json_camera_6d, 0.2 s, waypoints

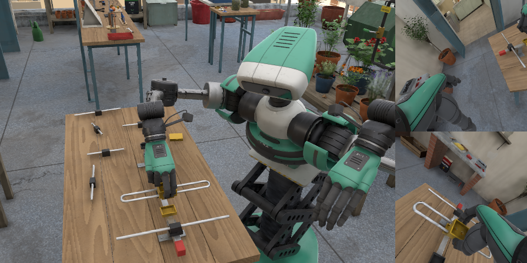R -87 159 949, -2 86 51, 30 50 -81, 35, tips 15 22 124, 23 71 125, 6 71 125, -10 43 56, -22 42 51. L 291 159 724, -3 86 51, 75 -32 58, 96, tips 15 12 123, 21 -106 124, 4 -106 125, -13 -107 122, -28 -104 102. Base. Camera 758, 3 -86 -51
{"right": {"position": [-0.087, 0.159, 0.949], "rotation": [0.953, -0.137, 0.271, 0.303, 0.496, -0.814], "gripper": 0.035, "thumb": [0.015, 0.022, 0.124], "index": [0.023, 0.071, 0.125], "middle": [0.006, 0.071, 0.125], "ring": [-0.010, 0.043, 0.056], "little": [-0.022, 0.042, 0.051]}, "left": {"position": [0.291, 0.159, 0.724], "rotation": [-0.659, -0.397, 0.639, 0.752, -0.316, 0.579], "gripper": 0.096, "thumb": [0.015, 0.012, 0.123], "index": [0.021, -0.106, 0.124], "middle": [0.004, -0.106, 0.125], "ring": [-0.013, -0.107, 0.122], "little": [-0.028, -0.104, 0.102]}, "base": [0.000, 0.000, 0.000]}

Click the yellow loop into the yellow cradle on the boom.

{"right": {"position": [-0.085, 0.165, 0.938], "rotation": [0.953, -0.130, 0.272, 0.300, 0.491, -0.818], "gripper": 0.020, "thumb": [0.016, 0.043, 0.118], "index": [0.022, 0.060, 0.122], "middle": [0.005, 0.060, 0.121], "ring": [-0.010, 0.043, 0.056], "little": [-0.021, 0.041, 0.052]}, "left": {"position": [0.291, 0.158, 0.724], "rotation": [-0.659, -0.397, 0.639, 0.752, -0.315, 0.579], "gripper": 0.096, "thumb": [0.015, 0.012, 0.123], "index": [0.021, -0.106, 0.124], "middle": [0.004, -0.106, 0.125], "ring": [-0.013, -0.107, 0.122], "little": [-0.028, -0.104, 0.102]}, "base": [0.000, 0.000, 0.000]}
